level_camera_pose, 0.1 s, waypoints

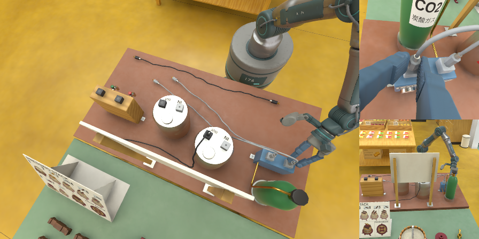R 408 822 94, -56 63 -54, -71 -2 70, 18. Base. Camera 980, -8 94 33, 100 9 0
R602705273444563446429498570018 B500500500

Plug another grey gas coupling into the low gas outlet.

R602706273445565447429497570038 B500501500
